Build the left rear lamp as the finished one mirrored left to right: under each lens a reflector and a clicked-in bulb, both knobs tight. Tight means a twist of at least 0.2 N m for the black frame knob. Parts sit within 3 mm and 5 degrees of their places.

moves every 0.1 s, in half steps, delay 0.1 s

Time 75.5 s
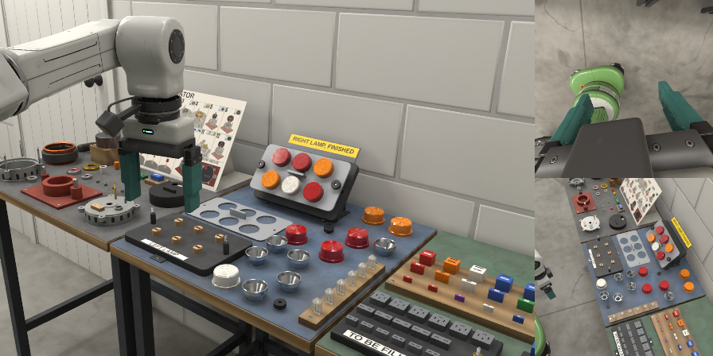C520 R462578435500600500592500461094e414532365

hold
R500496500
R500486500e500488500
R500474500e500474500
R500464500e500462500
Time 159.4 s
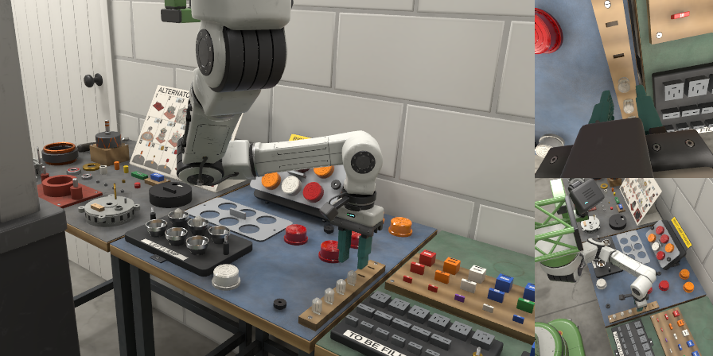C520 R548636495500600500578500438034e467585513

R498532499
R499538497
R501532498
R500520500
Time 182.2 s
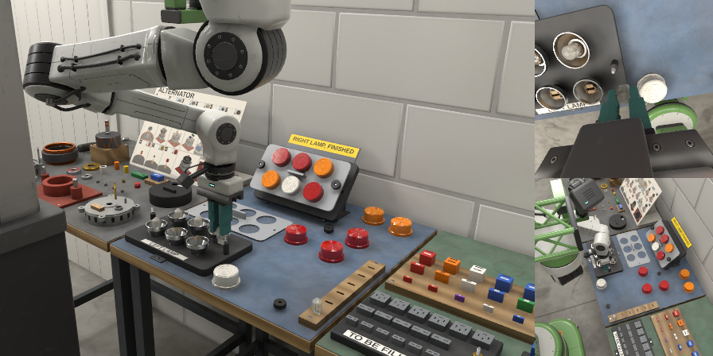C520 R471629521500600500579499438018e405535483

R411496561
R415496559
R432498548
R452498533
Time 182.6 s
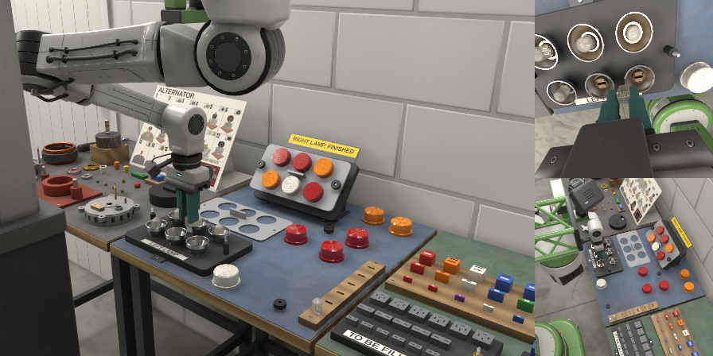C520 R453629534500600500579500438018e403532479

R474500517
R491500506
hold
hold
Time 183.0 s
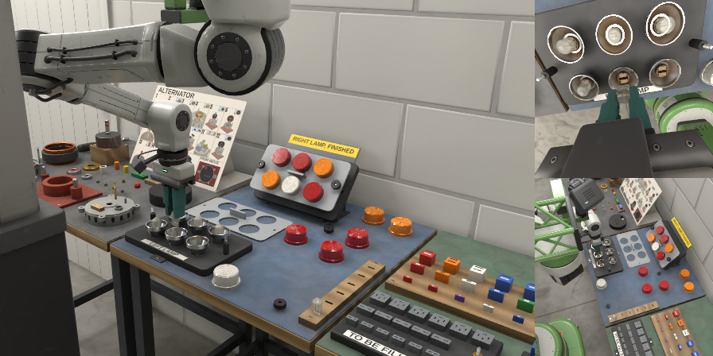C520 R448629537500600500579500438018e403532478

R500512500
R500528500e504512508
R500536500
R500534500
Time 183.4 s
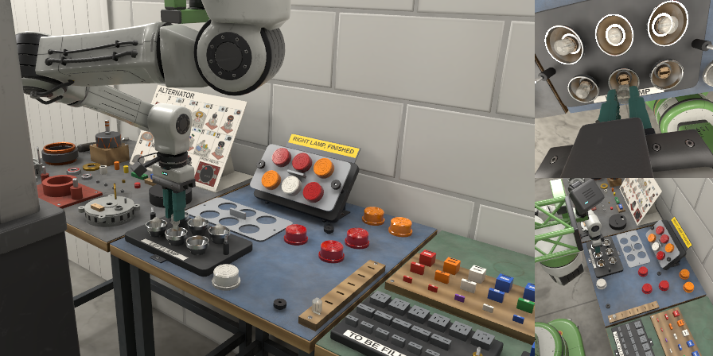C520 R448632537500600500579500438018e404534480

R500528500
R502518501
R500508500
hold
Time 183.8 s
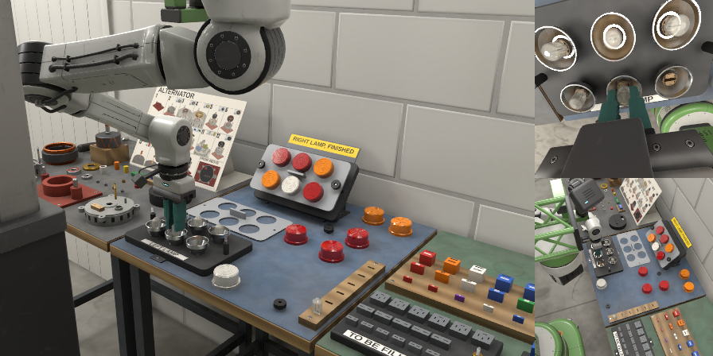C520 R448638537500600500579500438018e405537480

hold
R500510500
R501518498
R501520498
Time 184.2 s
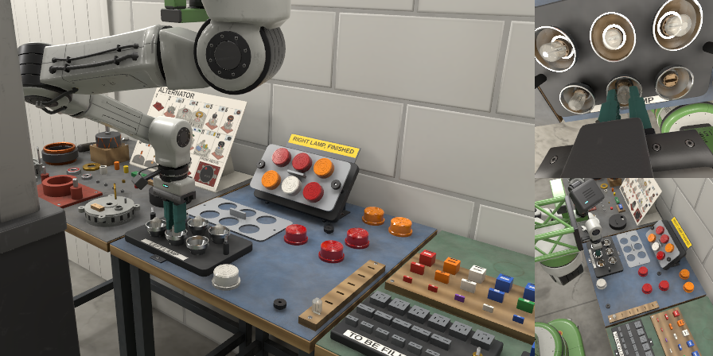C520 R448639537500600500579500438018e405538480

R500522500
R500524500
R500522500
R500514500
R500504500
R500500500
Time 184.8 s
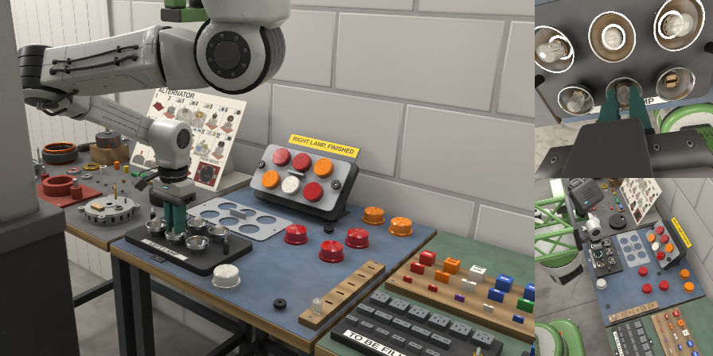C520 R448639537500600500579500438018e405539480

R500498500
hold
hold
R500498500500500500510
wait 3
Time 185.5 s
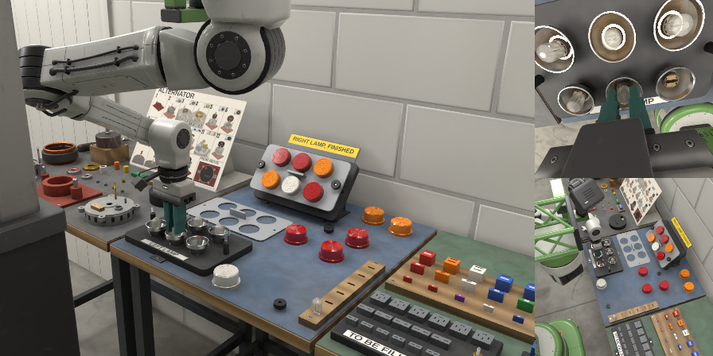C520 R448639537500600500579500438020e405539480

hold
hold
R500490500
R501474498
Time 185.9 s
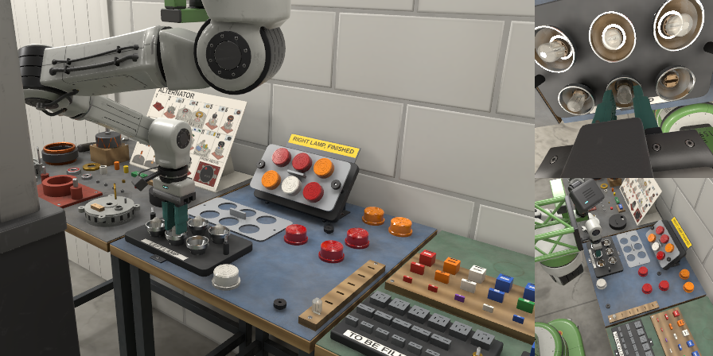C520 R448638537500600500579500438028e405538480

R512462489
R532454473e494464498
R554464455500500500506
R573486438
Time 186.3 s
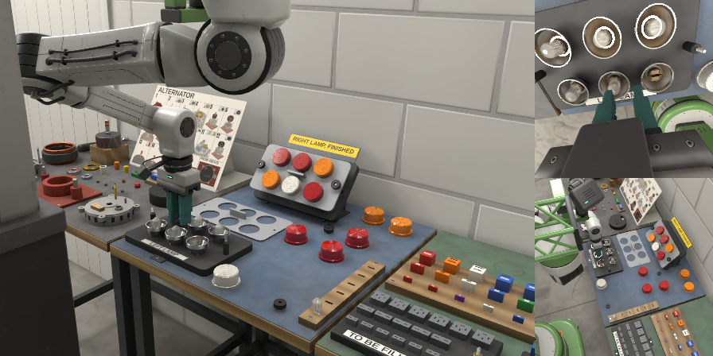C520 R454630532500600500579500438028e404532479

R581502429
R585506427
R585508427
R584508428
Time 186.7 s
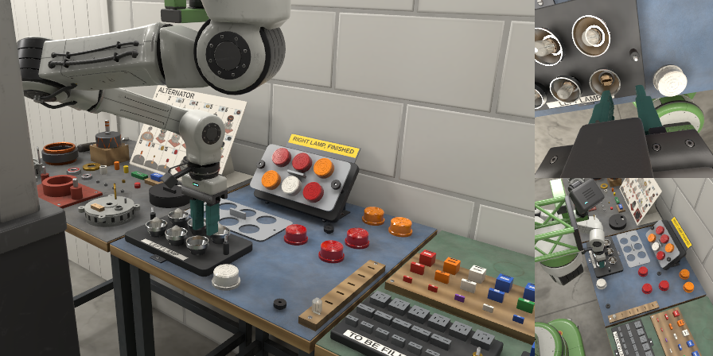C520 R472631516500600500579500438034e405538481

R584506428
R584506428
R584508428
R584508428
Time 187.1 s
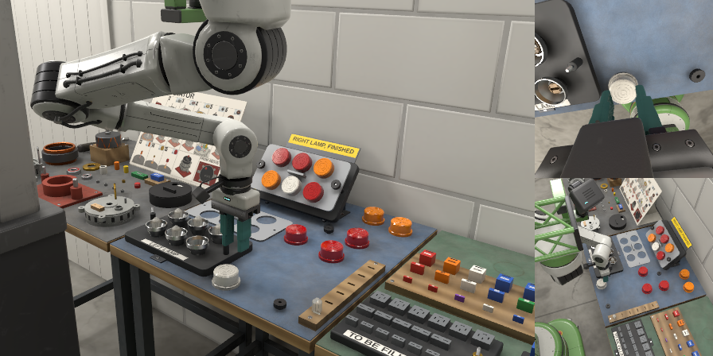C520 R490632501500600500579500438034e412550488

R583506426
R584506428
R584506428
R584506428
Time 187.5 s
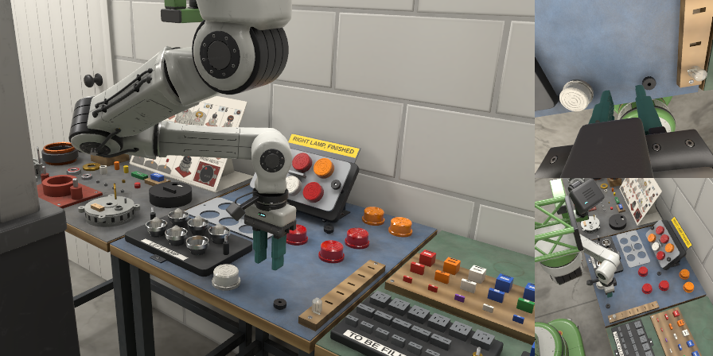C520 R508634485500600500579500438034e426569496

R581506429
R576508433e603576526
R563506446e596544540
R543504464e575518543
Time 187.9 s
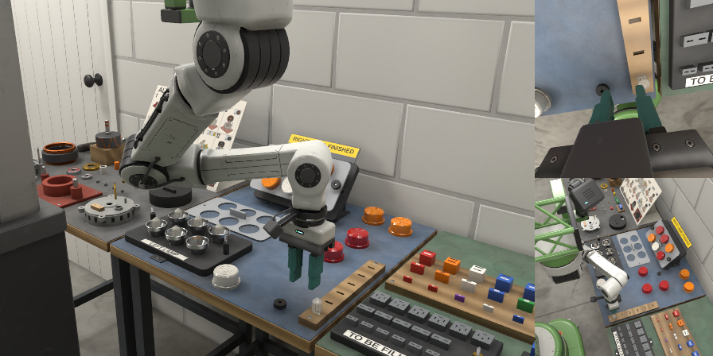C520 R524635471500600500579500438034e447584502

R523500479e545504530
Re517500514
hold
R500500500
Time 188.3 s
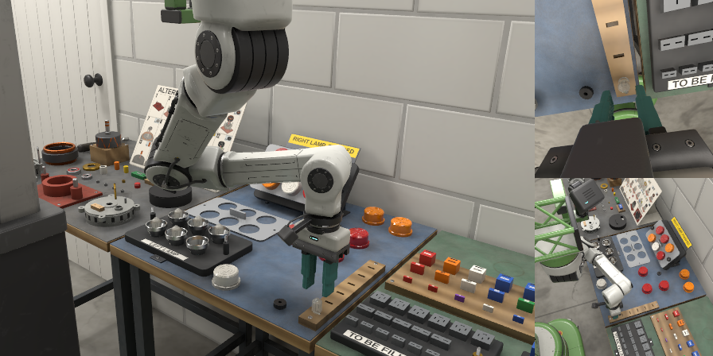C520 R527635469500600500579500438034e453585506

hold
R500510500
R498526499
R498536499
R498536499
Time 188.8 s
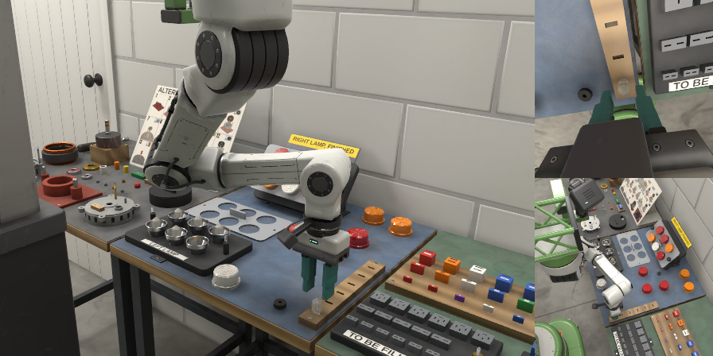C520 R527639468500600500579500438034e453585506

R500526500
hold
hold
hold
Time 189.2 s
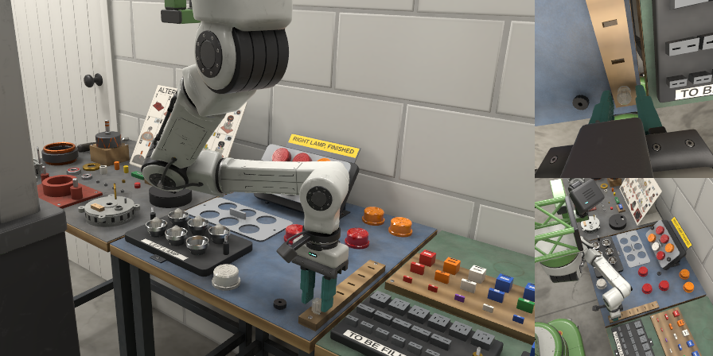C520 R527644468500600500579500438034e452585505

R498500499500500500467
hold
hold
hold
hold
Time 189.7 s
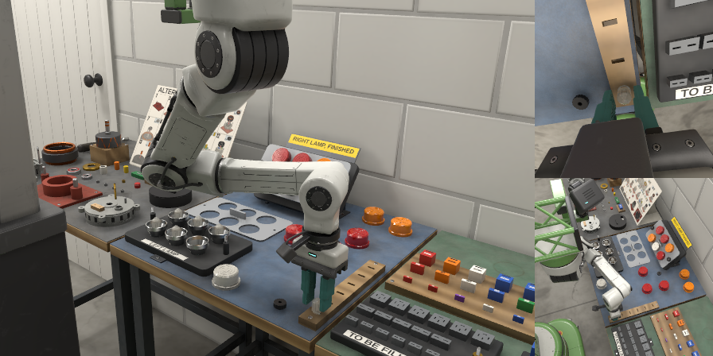C520 R527644468500600500579500438020e452585505

hold
hold
hold
R500490500
R500476500
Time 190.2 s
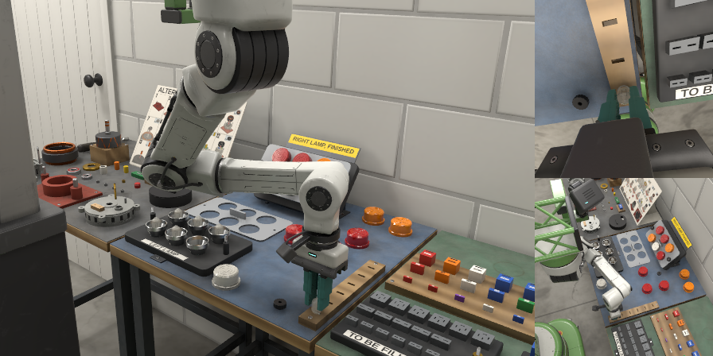C520 R527644468500600500579500438018e452585505

R494458506
R481440518
R459442535e455440525
R437466554e422412520
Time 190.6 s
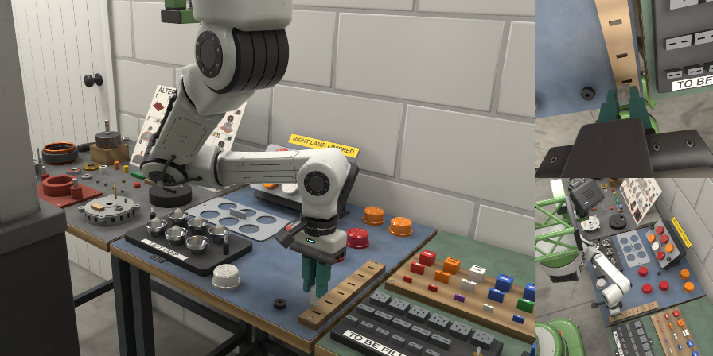C520 R524633471500600500579500438018e448579508

R424486567
R420494569
R420496569
R419498571
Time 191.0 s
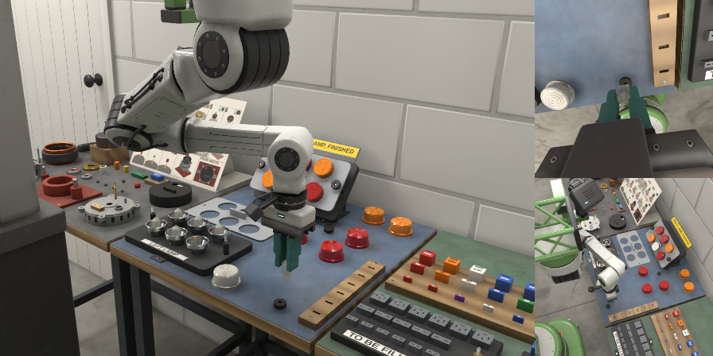C520 R508630485500600500579500438018e426557506

R419498571
R420496569
R420496569
R420496569
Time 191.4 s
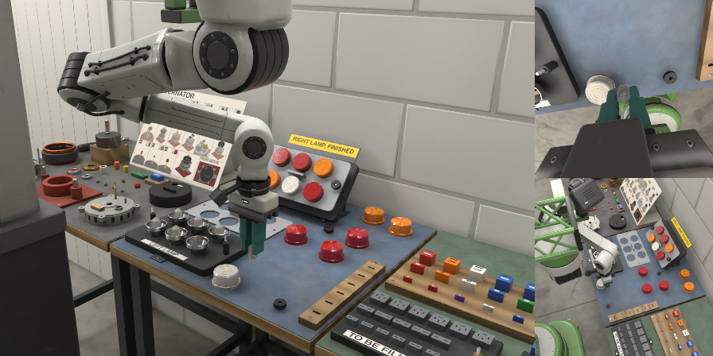C520 R491630500500600500579500438018e413537497

R421498572
R421498572
R423496569
R427496562
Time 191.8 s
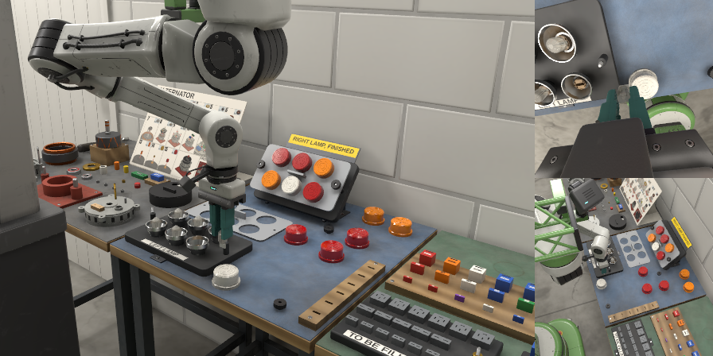C520 R474629516500600500579500438018e408526490

R442498550
R461498534
R481498518
R491498506
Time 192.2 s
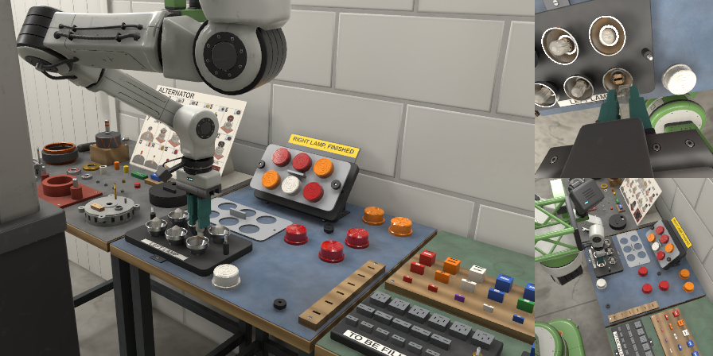C520 R463629525500600500579500438018e406523487

hold
R500500500
hold
R500508500
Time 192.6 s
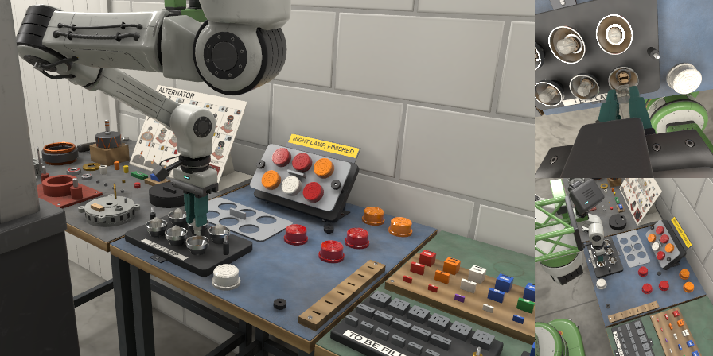C520 R462629526500600500579500438018e406523487

R500520500
R501530498
R501536498
R500532500
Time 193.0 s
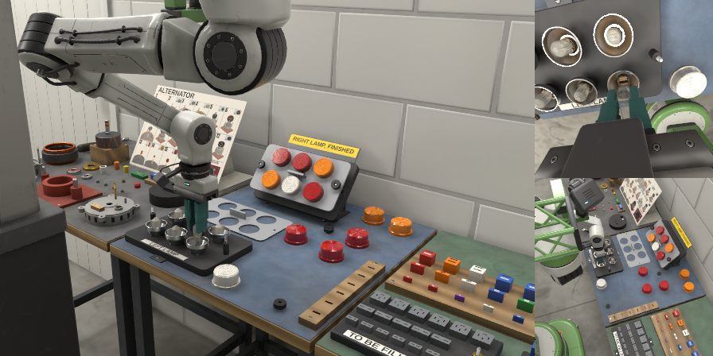C520 R462634526500600500579500438018e407528488

R500522500
R501512498
R500506500
hold
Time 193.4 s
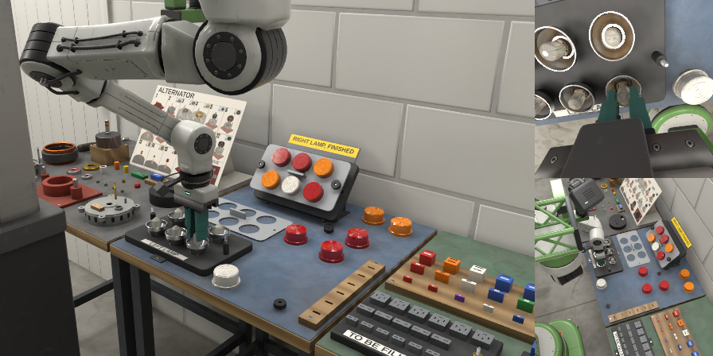C520 R462638526500600500579500438018e407530488

hold
hold
R500508500
R500518500e504508508
R501520498
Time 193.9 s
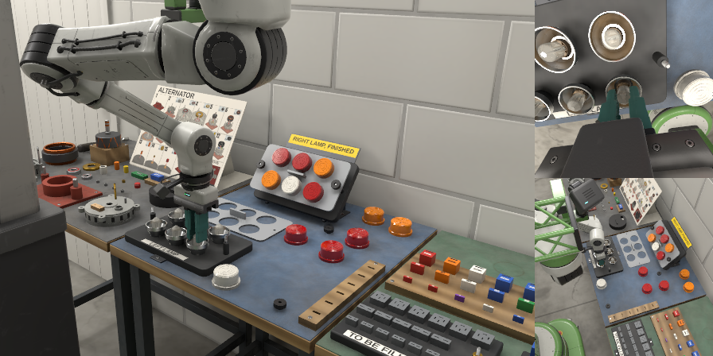C520 R462639526500600500579500438018e407531489

R500522500
hold
hold
R500512500
R501502498
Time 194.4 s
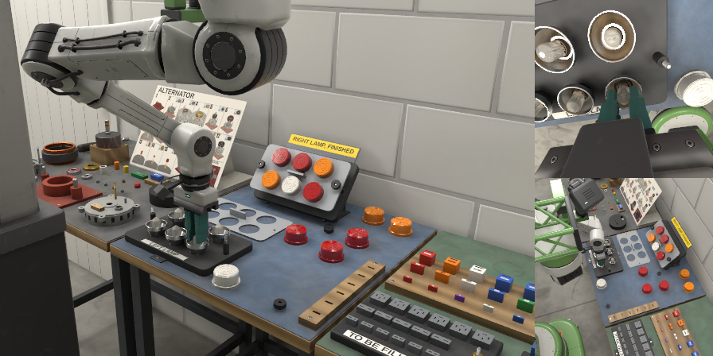C520 R462639526500600500579500438018e407531489

R501498498
R500496500
hold
hold
R500500500
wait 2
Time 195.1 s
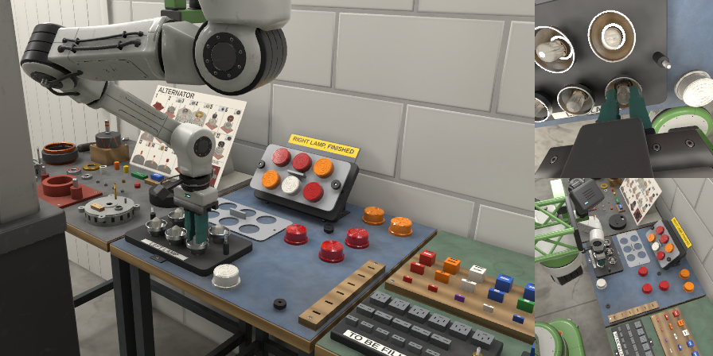C520 R462639526500600500579500438018e407531488

hold
R500500500500500500510
R500500500500500500509
hold
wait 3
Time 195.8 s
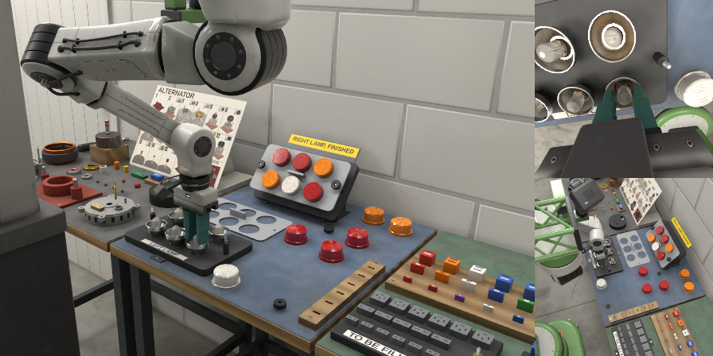C520 R462639526500600500579500438027e407531488

R501492498
R501476498
R509462504
R531454511
R560460518500502500540
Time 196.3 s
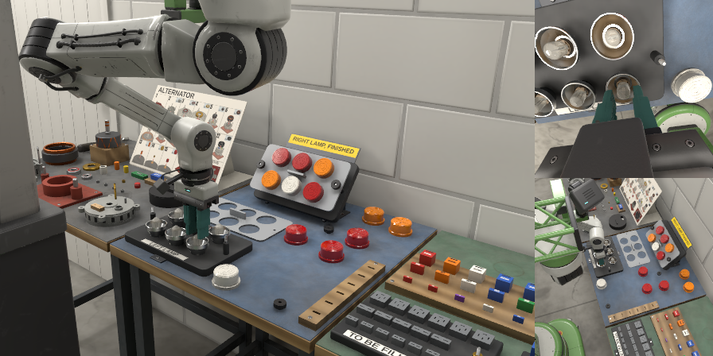C520 R464633526500600500579500438027e408527490

R582482526499504502540
R597500531500504500540e554524584
R604508536500502500540
R602508534500502500540
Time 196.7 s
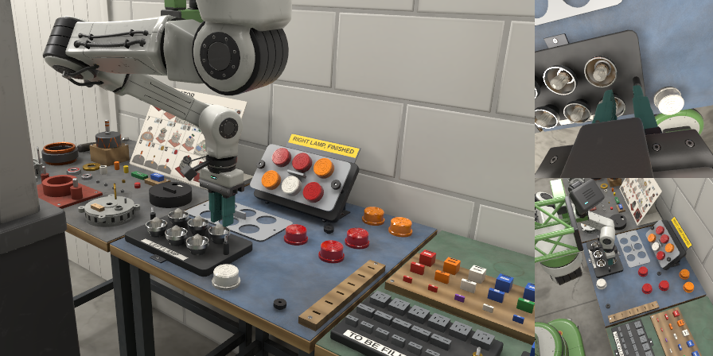C520 R482630532500600500577500436032e418531506

R602508534500502500533e572546569
R603508533500504500500e570560557
R603508533
R603508533501502498500
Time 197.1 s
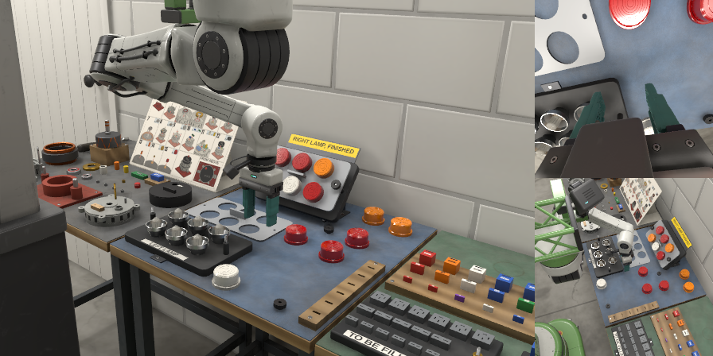C520 R504632539500600499576500435068e434541520

R602506534501504498500
R602506534
R603508533500504500500e594516546
R601508532e598512541
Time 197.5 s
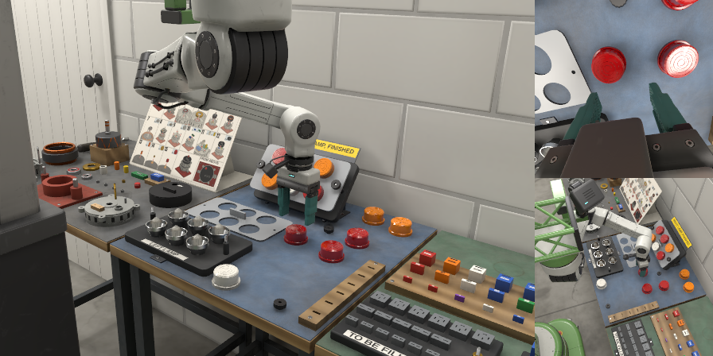C520 R526634546500600499575500433070e453547530

R602508534e600514533
R600508533503502499500e600514526
R602506534503504499500e602514520
R602506534501504498500e604514514
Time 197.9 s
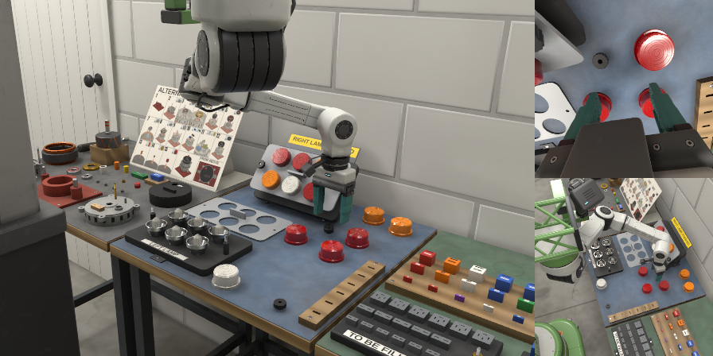C520 R548636554499600500573500432070e476550536

R602508534501504498500e605510508
R602508534e610510501
R602508534501502498500e613510493
R599506532501504498500e613510486
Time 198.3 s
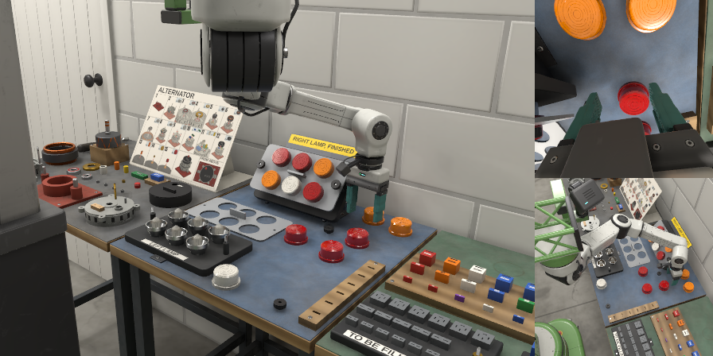C520 R570638561500600499572500430070e499552536

R594506532e613506479
R580506527
R556504521503502499500
R530500513
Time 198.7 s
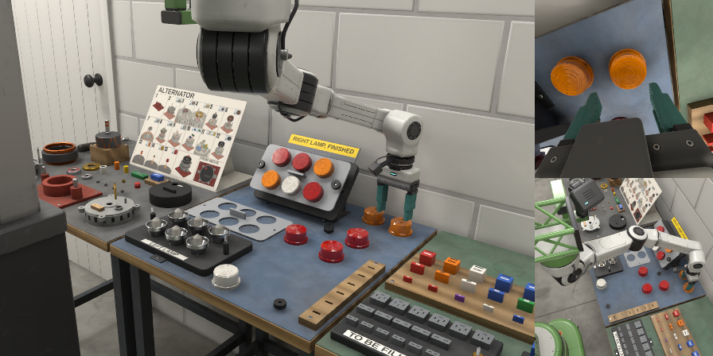C520 R589639566500600499570500429070e521553531

R512500508
hold
R500498500500500500500
hold
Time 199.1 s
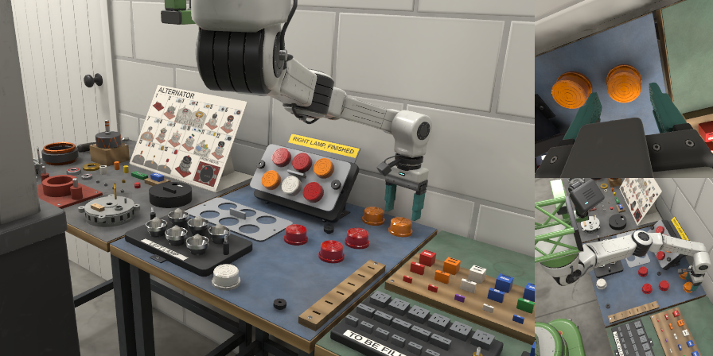C520 R592639568500600500570500429070e523553530

hold
hold
R499510502
R499522502
R498534499
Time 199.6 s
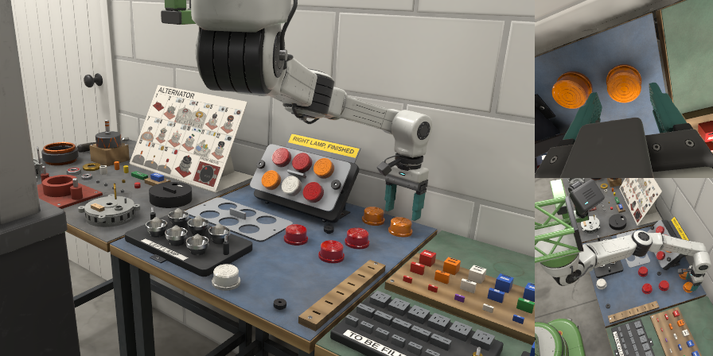C520 R592641568500600500570500429070e524555529

R498538499
R501532498
R501520498
R500510500
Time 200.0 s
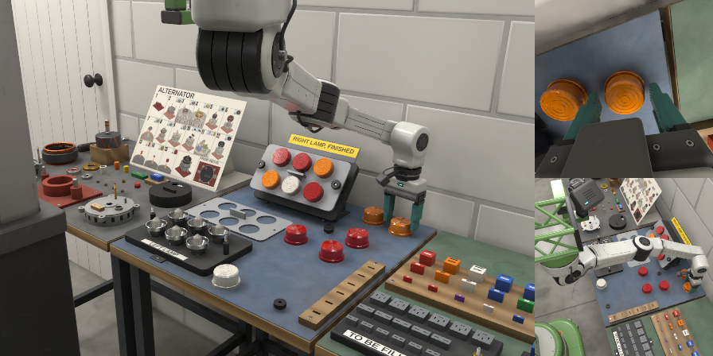C520 R592648568500600500570500429070e527558527

hold
hold
R501498498500500500480
R500498500
hold
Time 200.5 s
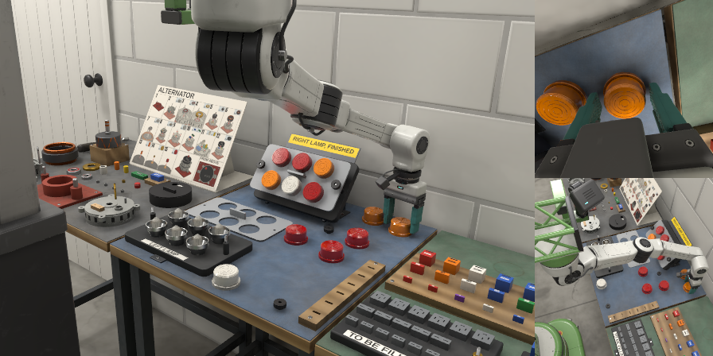C520 R592649568500600500570500429070e527558526

hold
hold
hold
R500496500
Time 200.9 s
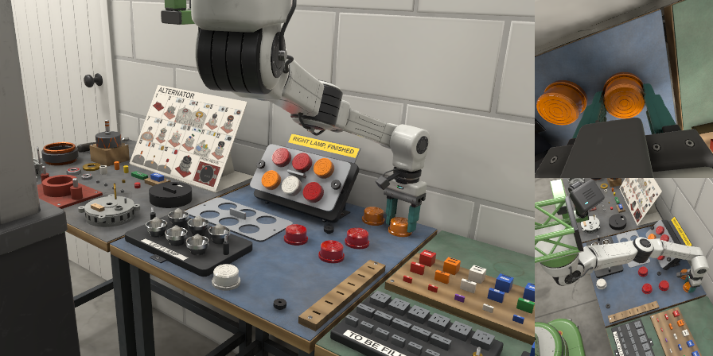C520 R591648568500600500570500429054e527558526

R500482500500500500496
R498462499
R489432498
R476412496e439448541
